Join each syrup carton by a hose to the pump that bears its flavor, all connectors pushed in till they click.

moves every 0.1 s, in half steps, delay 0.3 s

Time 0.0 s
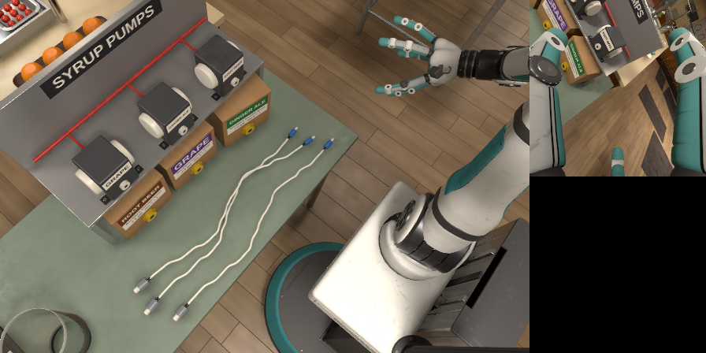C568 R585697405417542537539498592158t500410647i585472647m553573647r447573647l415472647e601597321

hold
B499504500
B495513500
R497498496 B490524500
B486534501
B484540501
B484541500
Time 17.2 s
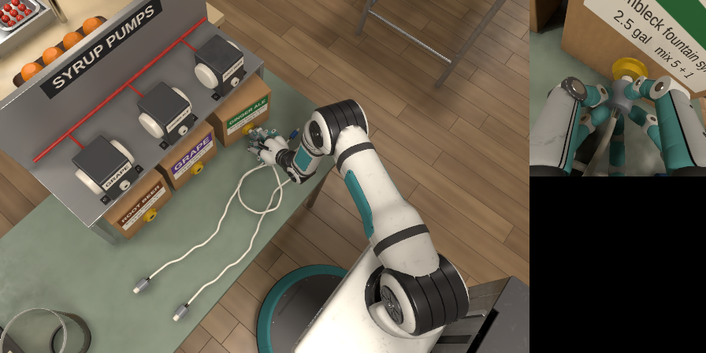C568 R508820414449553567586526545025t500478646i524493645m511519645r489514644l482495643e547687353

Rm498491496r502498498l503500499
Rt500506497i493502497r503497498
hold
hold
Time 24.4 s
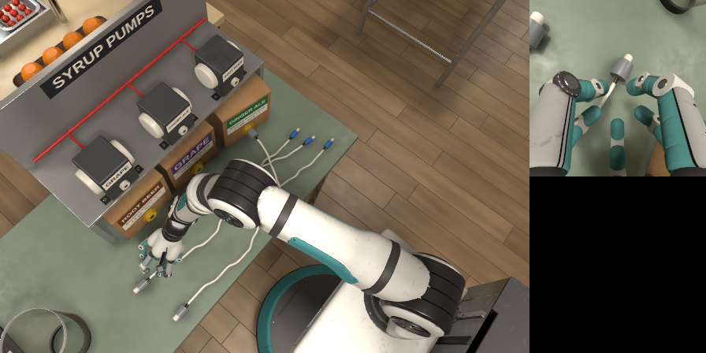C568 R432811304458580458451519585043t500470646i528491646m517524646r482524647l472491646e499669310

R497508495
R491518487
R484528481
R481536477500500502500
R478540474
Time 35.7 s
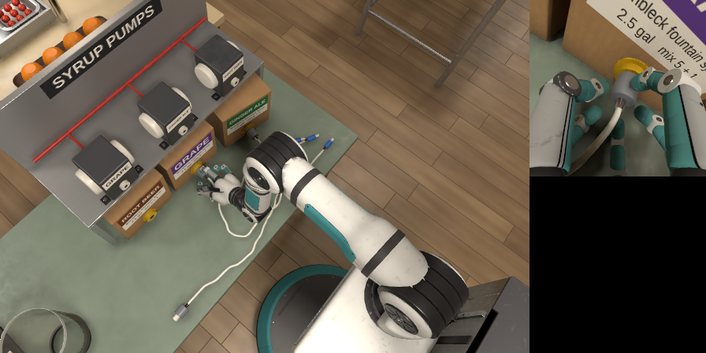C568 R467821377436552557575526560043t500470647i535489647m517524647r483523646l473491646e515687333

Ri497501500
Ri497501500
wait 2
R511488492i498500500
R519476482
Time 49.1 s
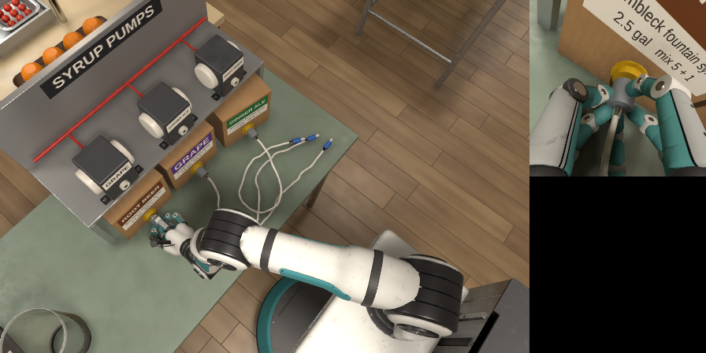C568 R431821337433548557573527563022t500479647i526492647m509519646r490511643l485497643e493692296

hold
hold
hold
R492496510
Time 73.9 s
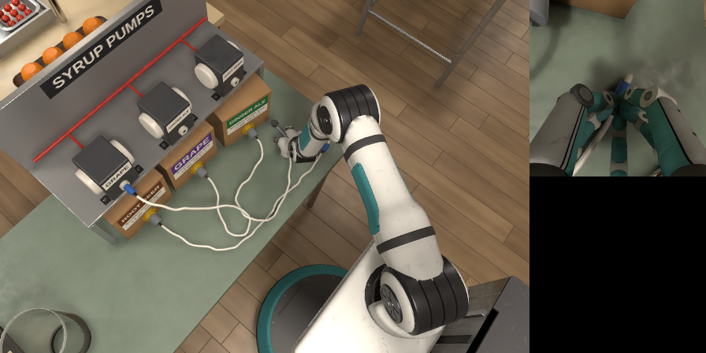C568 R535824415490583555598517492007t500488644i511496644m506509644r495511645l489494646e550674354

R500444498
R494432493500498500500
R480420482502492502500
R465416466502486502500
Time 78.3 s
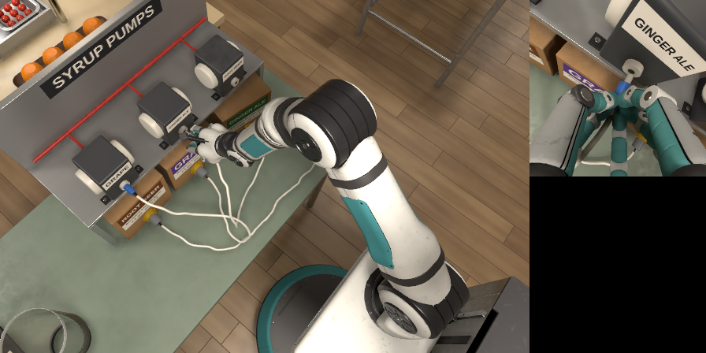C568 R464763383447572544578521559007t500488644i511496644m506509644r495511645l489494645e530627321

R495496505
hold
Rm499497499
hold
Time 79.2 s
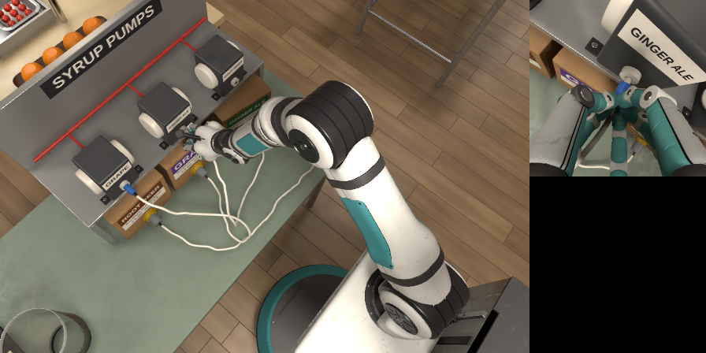C568 R462763385447572544578521559007t500489644i511496644m506509644r494511646l489494646e529628321

R487490515
R485490515
R483492516r504493496l508504496
R483494516
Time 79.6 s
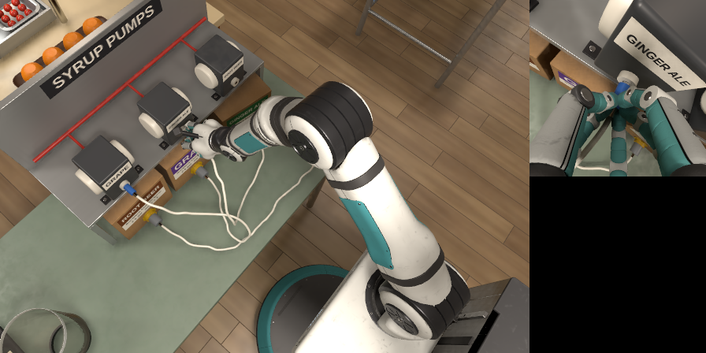C568 R461762386447573543578521559008t500489644i511496644m505508644r492512646l486494646e529628322

hold
hold
hold
hold
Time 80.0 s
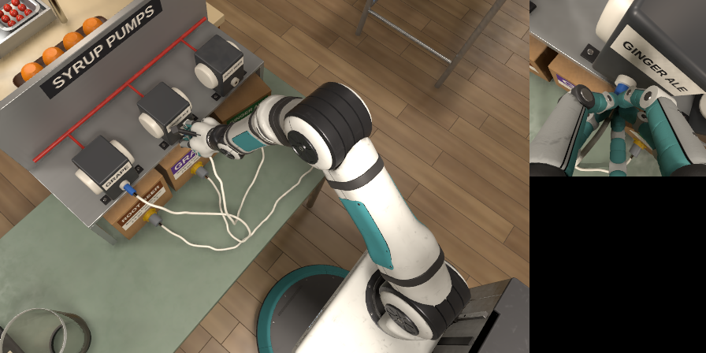C568 R460762387448573543578521559008t500489644i511496644m505508644r491513647l485495647e528629322

R500500502500500500500
hold
hold
Rm499498499
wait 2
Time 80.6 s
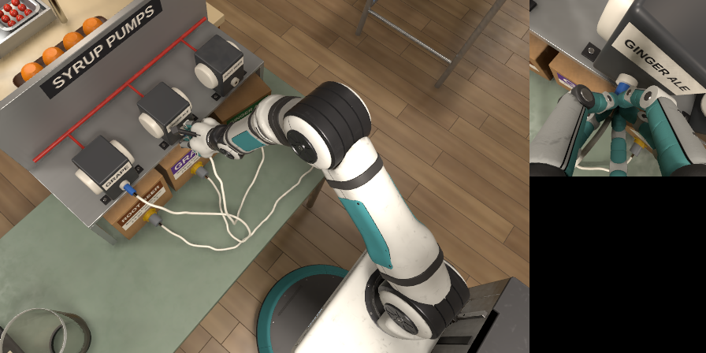C568 R460762386448574543578521559007t500489644i511496644m505508644r493512646l487494646e528628322

Rt500498500i499500499m501500499r502495497l505503497
R499498504t500492502i505498501m505506501r497501499l497501499
R500498502t500487502i511496502m509511502r493507500l490499500
R504498499t500488502i512496502m509511503r492508501l489498501
R509498496r492509501l489498501
R511498494i505499501r496505501l494499501
R511498494r499502500l498500500
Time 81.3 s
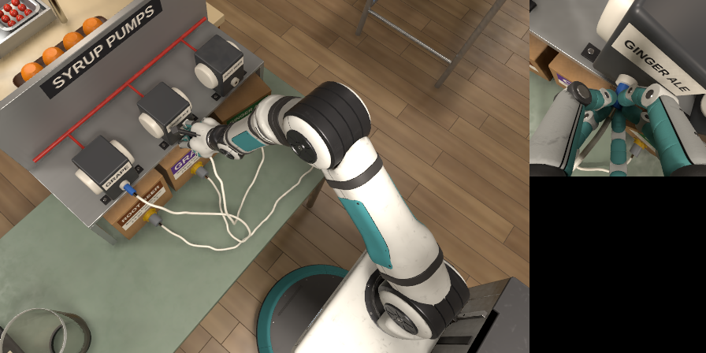C568 R460762387448573543578521559022t500480646i517494645m511515645r490515645l483494645e528629322

R509498494
Rr501499500l501500500
hold
hold
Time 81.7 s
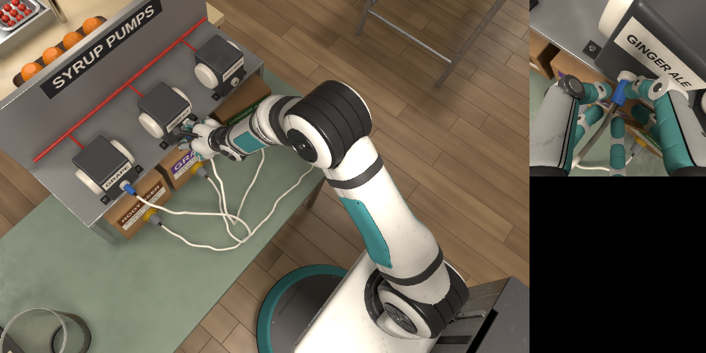C568 R461763385448573543578521559035t500475646i524492647m515520646r484521646l475492646e529628321

hold
hold
R504498497
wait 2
R509486494
R516472489
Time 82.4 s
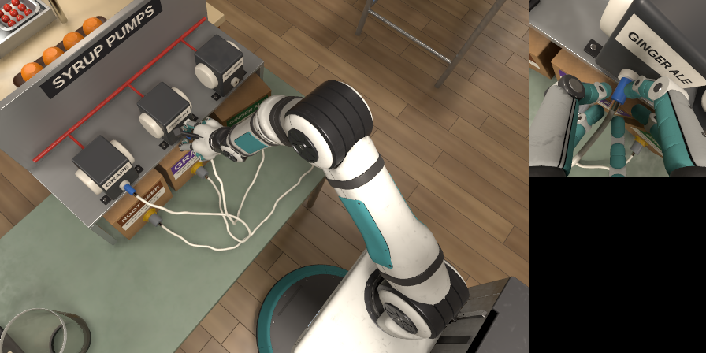C568 R462763385448573543578521559034t500475646i524492647m515520646r485520646l476492646e529628321

R527456484500502500500
R538446484500506500500
R554442487498514500500
R570448492496524501500
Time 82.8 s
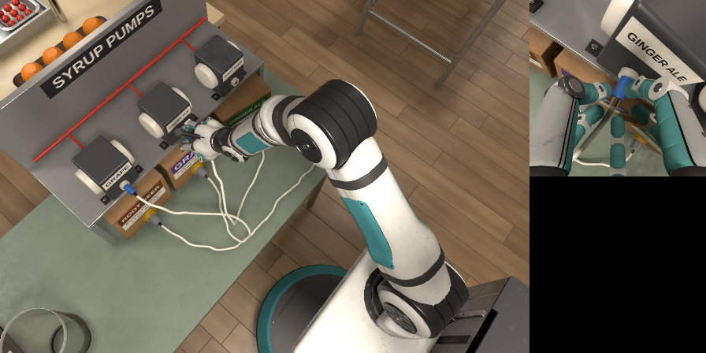C568 R464759383448573543578521559034t500475646i524492647m515520646r485520646l476492646e532623318

R576470501496530499500
R575496509496534499500
R574516513496536499500
R575526515496534499500
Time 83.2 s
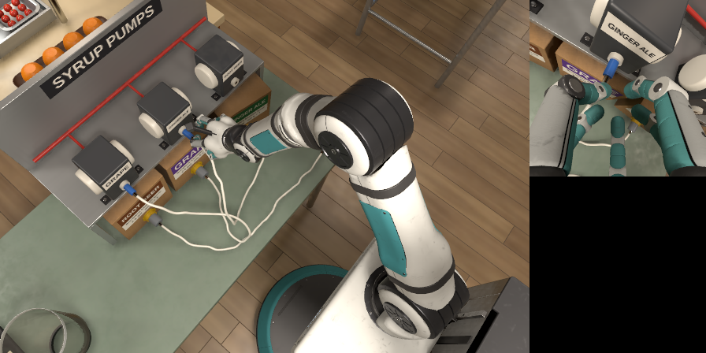C568 R476748381453574549585522548034t500475646i524492647m515520646r485520646l476492646e540613312

R574534513498534498500
R574536513498536498500
R574542513496536499500
R574544513496534499500
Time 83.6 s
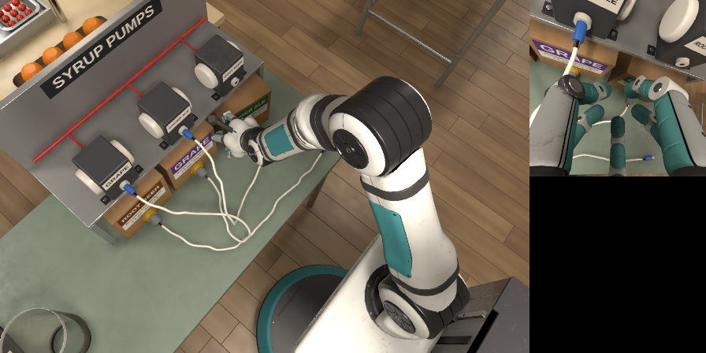C568 R492752384467576556594523524034t500475646i524492647m515520646r485520646l476492646e541613314

R574546513498534498500
R572546514498536498500
R572548514496536499500
R572550512496534499500
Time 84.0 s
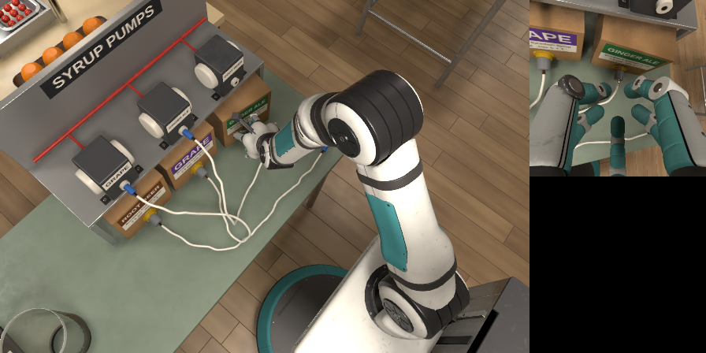C568 R508761387483578560597523499034t500475646i524492647m515520646r485520646l476492646e541618320

R572552514498534498500
R572554514498534498500
R574554513496536499500
R572554514496536499500
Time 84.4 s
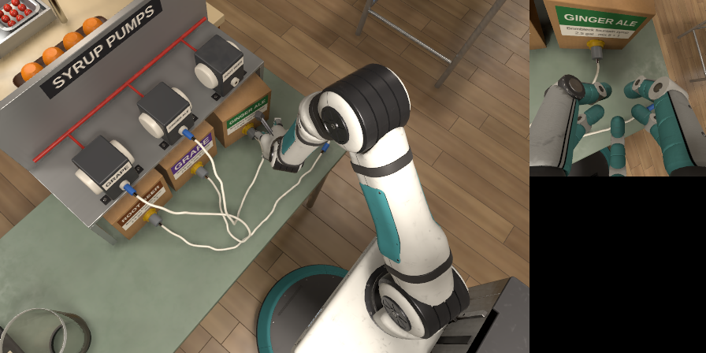C568 R524772390499580560594522473034t500475646i524492647m515520646r485520646l476492646e540626328

R572556512496534499500
R572558512498534498500
R573560516498534498500
R569564516498532500500
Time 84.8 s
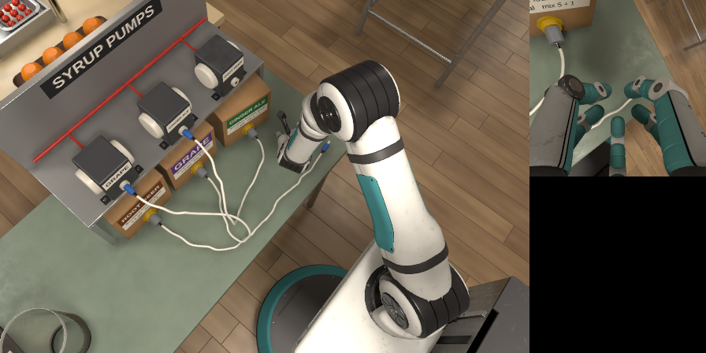C568 R540784394515581556583520449034t500475646i524492647m515520646r485520646l476492646e542636337

R559562518498524500500
R545558519498516498500
R532550518498510500500
R521542514500506500500
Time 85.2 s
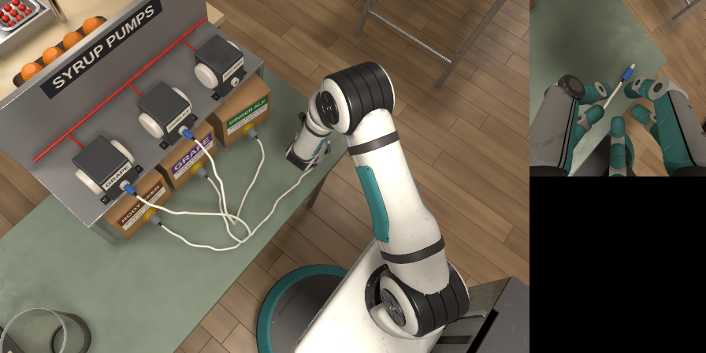C568 R555798397528583549569518430034t500475646i524492647m515520646r485520646l476492646e547649346

R512530510
R507520507
R505508503
R502502500
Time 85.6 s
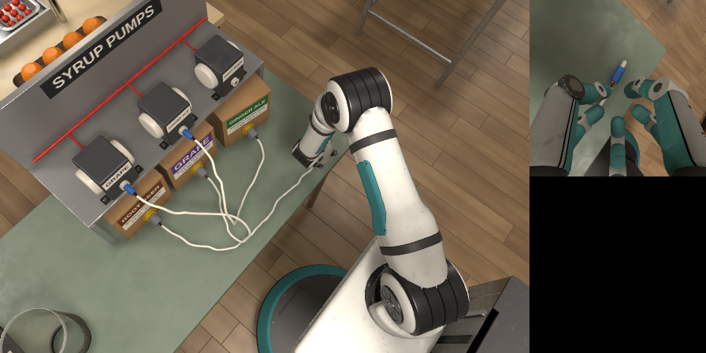C568 R561809401532583546564517425034t500475646i524492647m515520646r485520646l476492646e549658351

hold
hold
hold
hold
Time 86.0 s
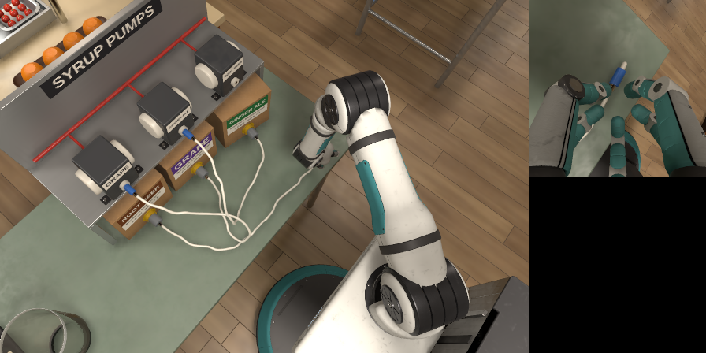C568 R562811402532583546564517425034t500475646i524492647m515520646r485520646l476492646e549660351

R500498498
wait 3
R505508503
R510520508500498500500
R515532515
R517538521500498500500
R517540521
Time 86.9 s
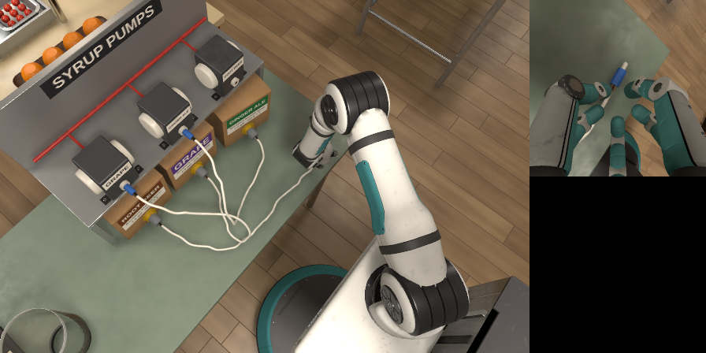C568 R562813402532583546564517425034t500475646i524492647m515520646r485520646l476492646e550662352

R517540521500498500500
R516536517
R513528514500498502500
R508518511
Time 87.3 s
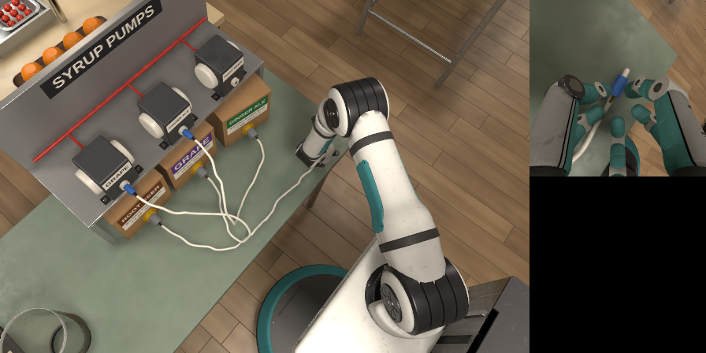C568 R566821407531583546565517426034t500475646i524492647m515520646r485520646l476492646e553671354

R506512507t500501500i498500500m499499500r500500501l500500501
R504514501t500505500i495501500m497496500r501498501l502501501
R504514499t500508500i492503500m495494500r501496502l504502502
R502516500t500510500i490503500m494492500r502494502l505504502
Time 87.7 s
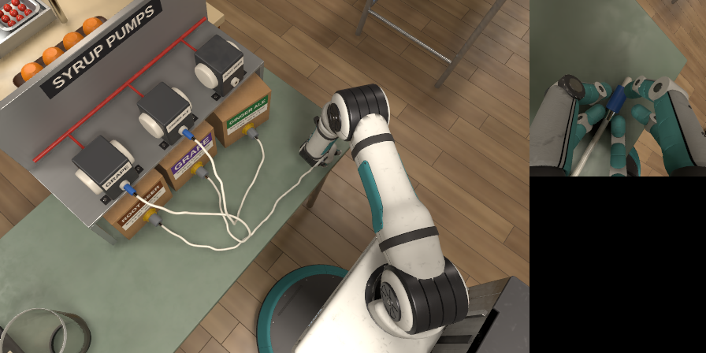C568 R568826410530583546566517426033t500475646i524492647m515520646r488519645l479493645e555676355

R502516500t500501499i496501498m498498498r497500501l497502501
Rt500502497i492502495m497496496r499497498l501502498
Rt500505497i486504494m495494496r501493497l505504497
R504516501498500500500i486504495
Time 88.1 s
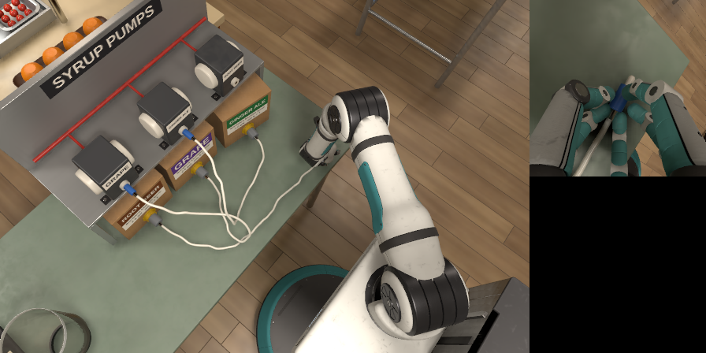C568 R567827410530583547566518427017t500484647i521494648m510514647r493514645l486493645e555677355

R504514499t500504500r501494499
hold
hold
R504508501
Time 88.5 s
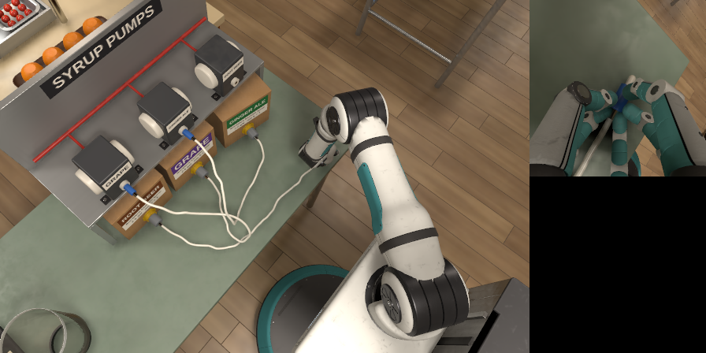C568 R568827410531582548566518427012t500487644i521493648m508511644r494513644l487494644e555678355

R504500501
R504488501
R504478501
R504480497
hold
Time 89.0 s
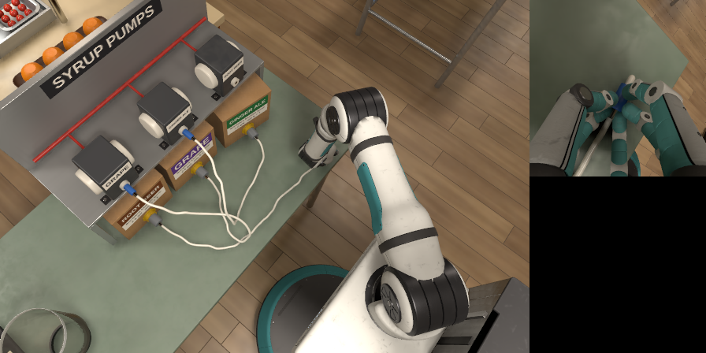C568 R568827410531583547566517427011t500487645i517494647m507510644r493513645l486494645e555676355

hold
hold
R500484498
R500466498
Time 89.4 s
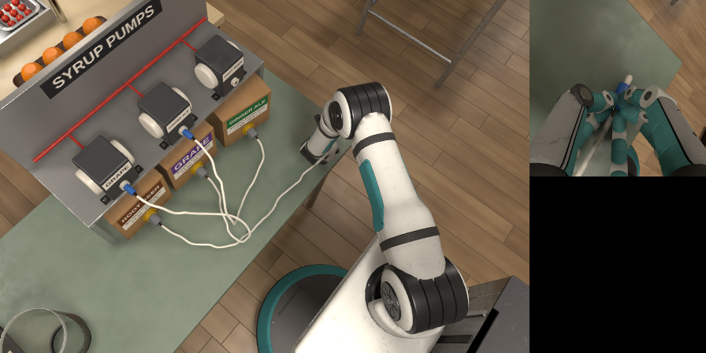C568 R568824410530583547566517427009t500488644i511496644m506509644r494512645l487494645e556674355

R500446498
R498432498500496500500
R485422499502486500500
R471420500504476501500
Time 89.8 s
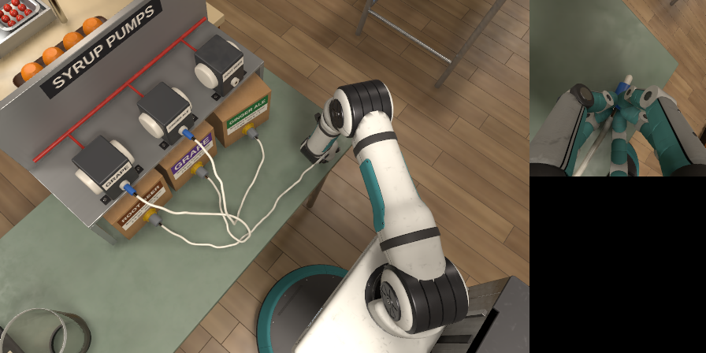C568 R568819410530583547566517427009t500488644i511496644m506509644r494512645l487494645e556667355

R461434500504470501500
R459450498504466501500
R459458498504464501500
R457458499504464501500
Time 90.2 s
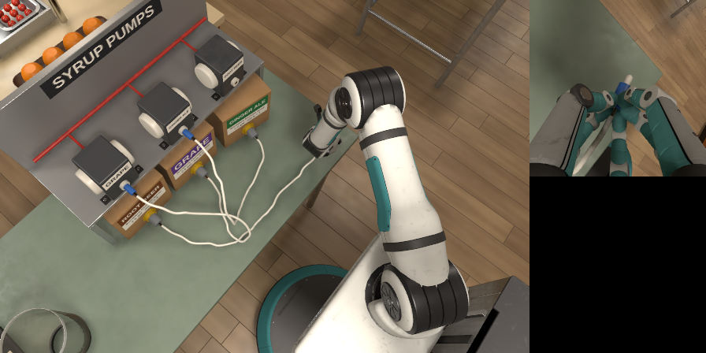C568 R563803411524582552574519436009t500488644i511496644m506509644r494512645l487494645e555653351

R457460501504464501500
R457458501504464501500
R459458500504464501500
R457458501504464501500
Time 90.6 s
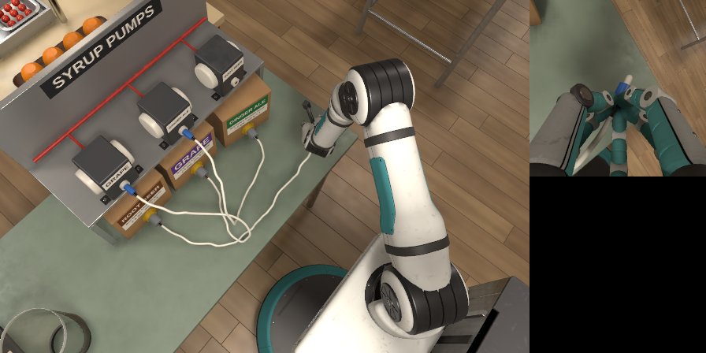C568 R553794411509580559588521458009t500488644i511496644m506509644r494512645l487494645e555645347

R457460501506464501500
R457458501506464501500
R459458500505464503500
R457458501505464503500
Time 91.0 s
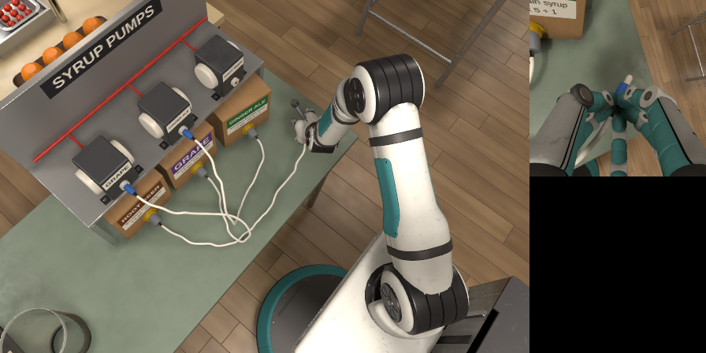C568 R543785412492578562596522484009t500488644i511496644m506509644r494512645l488494645e556638344

R459460500504464501500
R459458500504464501500
R458456503504464501500
R457458501504462501500
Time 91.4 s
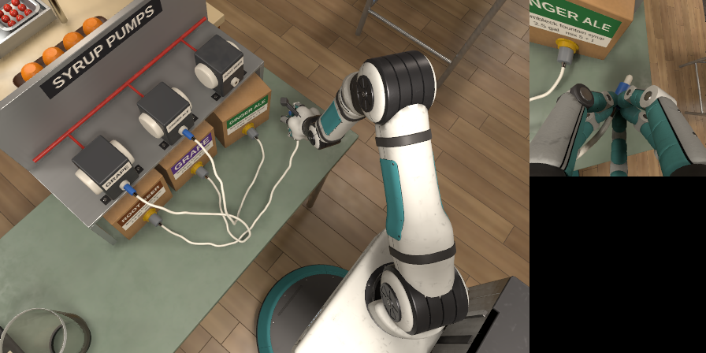C568 R533777412475576560597523511009t500488644i511496644m506509644r494512645l488494645e558632341

R458458503504462501500
R456460505505464503500
R451462512505468503500
R449468519502474502500
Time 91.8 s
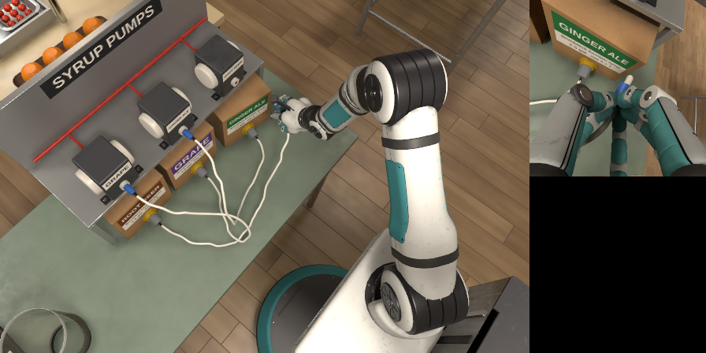C568 R524768412460574554590522538009t500488644i511496644m506509643r494512645l488494645e559628338

R450478525502484502500
R458490525500492502500
R470496521500496500500
R481496516
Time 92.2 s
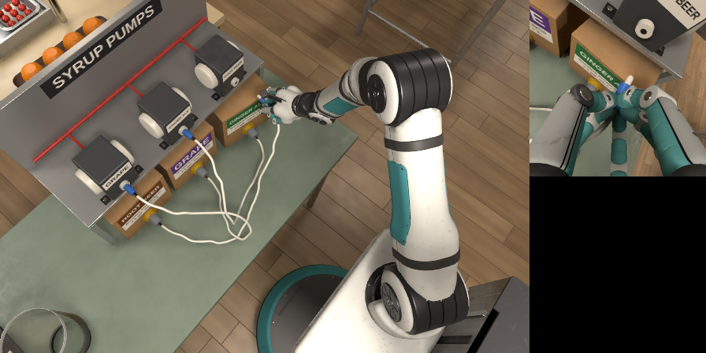C568 R513761416448572546580521556009t500488644i511496644m506509643r494512645l488494645e558628338

R491496508
hold
R502498498
hold
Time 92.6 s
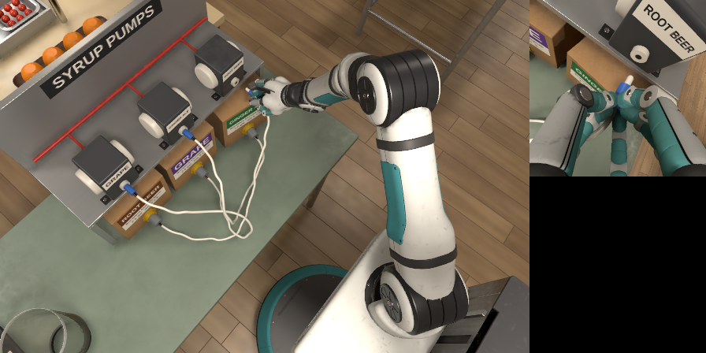C568 R506760420447572545578521558009t500488644i511496644m506509643r494512645l488494645e556630338

hold
hold
R496500503500498500500
R491504508500496500500
R488506513500496500500
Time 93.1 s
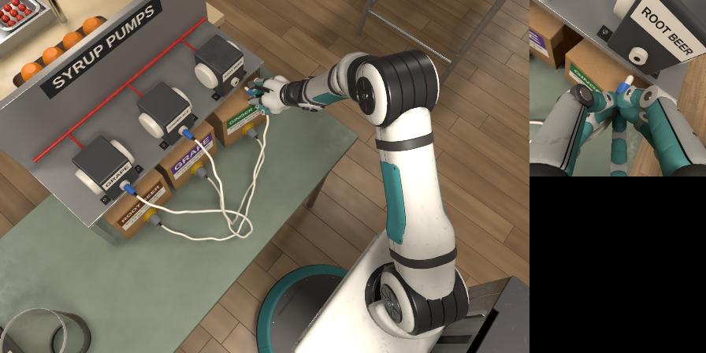C568 R506760420447572545578521558009t500488644i511496644m506509643r494512645l488494645e556630339

R486506513500496498500
R488506511500496498500
R488504511
R488500511
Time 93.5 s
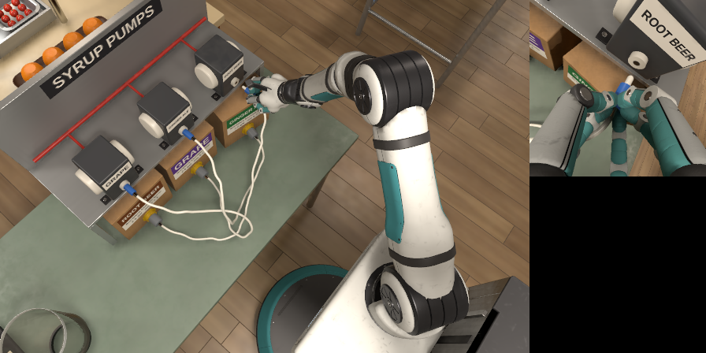C568 R504762423446573543577521560009t500488644i511496644m506509643r494512645l488494645e555633340

R486498511
R486498511
R487498509
R489496508
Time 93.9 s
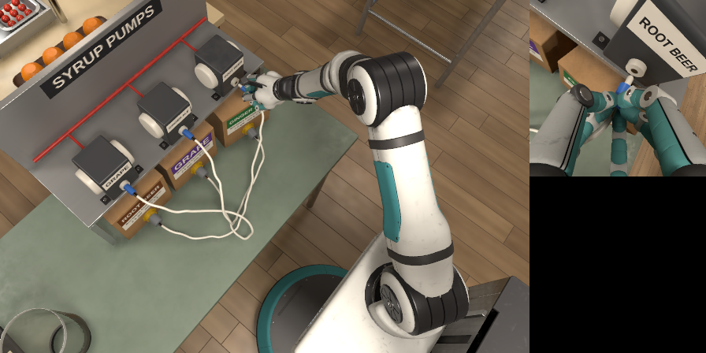C568 R500763426446573542576521561009t500488644i511496644m506509643r494512645l488494645e553635341

R493498506
hold
hold
R496496501
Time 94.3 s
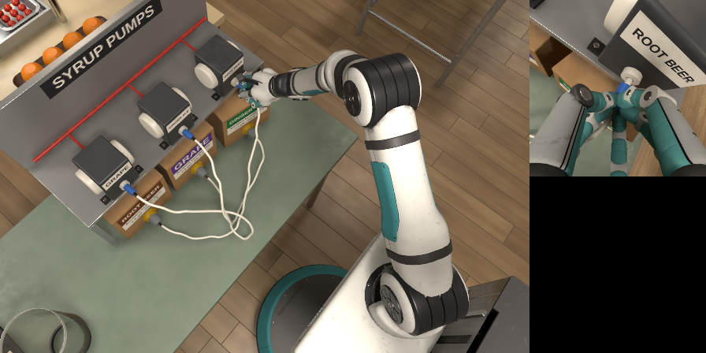C568 R498763428446573542576521561009t500488644i511496644m506509643r493513645l487494645e552636342

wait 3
R493496506
R489494508
R487492509
R486490509
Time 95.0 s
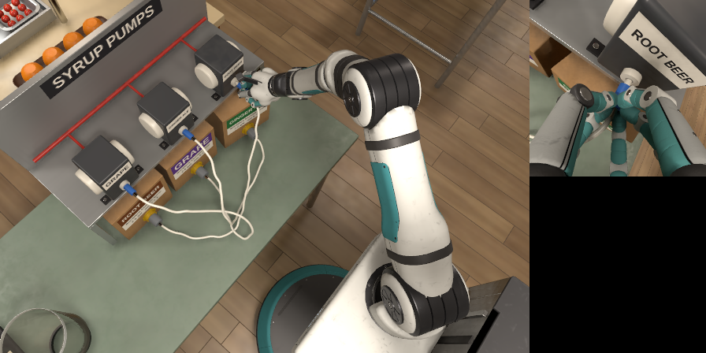C568 R498763428446573542577521561009t500488644i511496644m506509643r493513645l487494645e552637342

R484492511i497501499
R484492513500498502500r504494497
hold
hold
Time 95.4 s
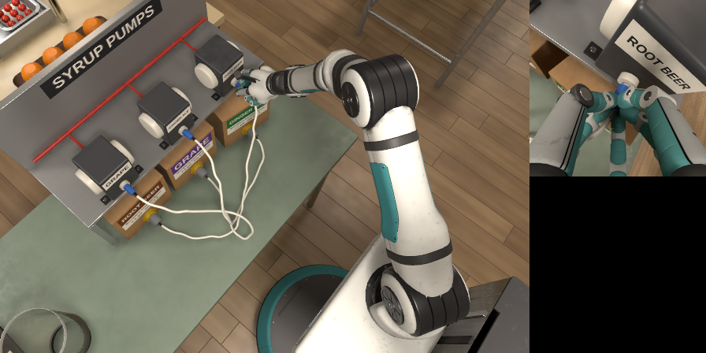C568 R497762429447573542577521561010t500488644i511496644m505509643r491513646l485495646e551637342

hold
R500498498500500500500
hold
R498498500
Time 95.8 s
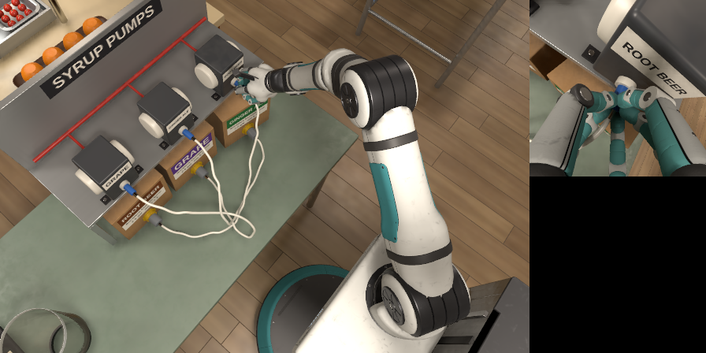C568 R496762430446574541576521561010t500488644i510496644m505509643r490513646l484495646e551638342

hold
hold
hold
hold
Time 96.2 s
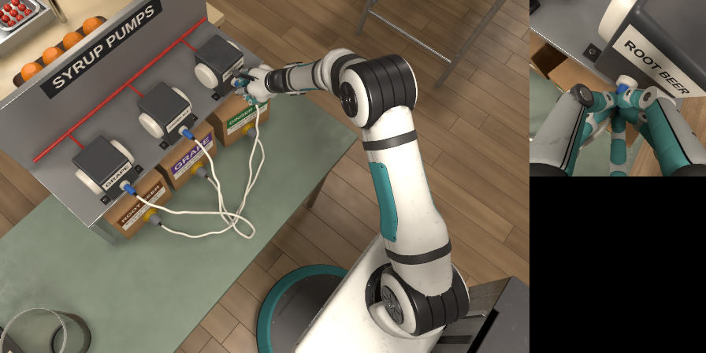C568 R496762429447574541576521561009t500488644i510496644m505509643r492513645l486494645e551637342

hold
R498498500t500496501i502499500m503502501r500499499l501501499
R502498498t500490502i510497502m507508503r496504501l494499501
R503498495t500488502i513496502m509511503r493508501l490498501
R507498494t500491501r493508501l490498501
R509498492r495506501
R509496492r498502501
R507498493l499500500
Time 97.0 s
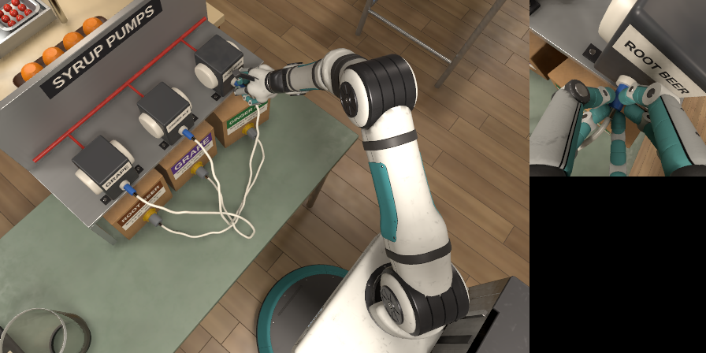C568 R496763429446574541576521561027t500478646i520493646m512517646r488517646l480493646e552637342

hold
hold
R502498498
hold
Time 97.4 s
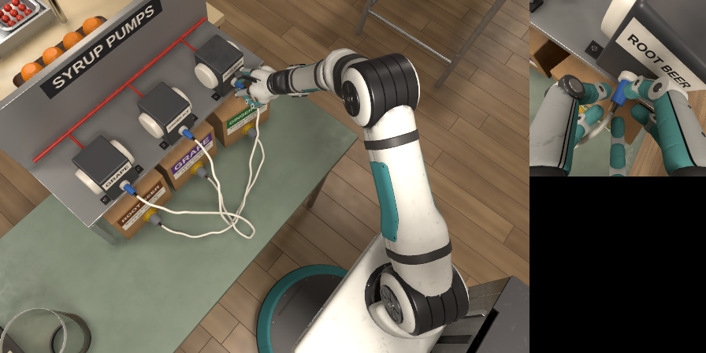C568 R498762428446574541576521561035t500475646i524492646m514520646r485521647l475492646e552637342

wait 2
R507486493t500496500i504499500m503503500r498503499l497499500
R516470487t500492500i507498500m505506500r496506499l494498500
R527454480t500489500i510497500m506509500r494508500l491497500
R535446472t500489500i511496500m507510500r493509500l489496500
R551444459t500489500i512496500m507510500r493510500l488496500
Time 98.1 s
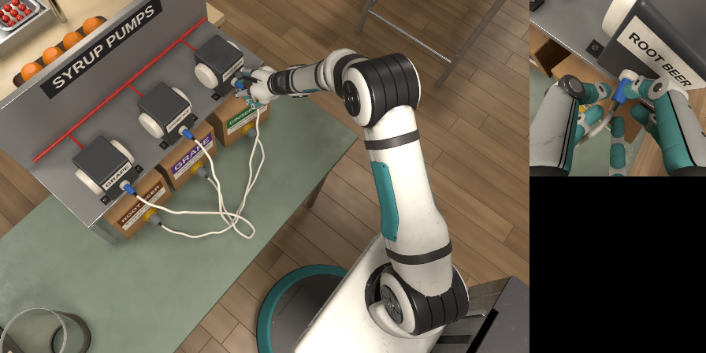C568 R499761427446574541576521561038t500473646i525492646m516521646r484522646l474492646e553634341

R563446450t500489500i512496500m507510500r493510500l488496500
R567456447t500491500i510497500m506508500r494508500l490497500
R561470451
R553480459
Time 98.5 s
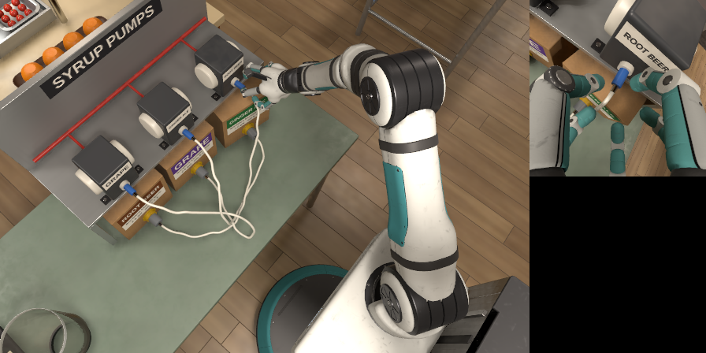C568 R507750421446574541576521561065t500459646i538487646m523532646r476532646l462488646e560622333

R542486467i501500500
R530488476
R521492483
R513494491
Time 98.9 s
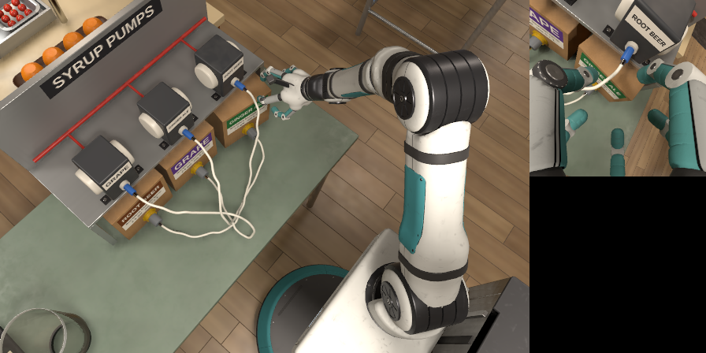C568 R520743411446573542576521561080t500452646i546485646m528539646r472538646l454485646e566614326

hold
hold
hold
hold
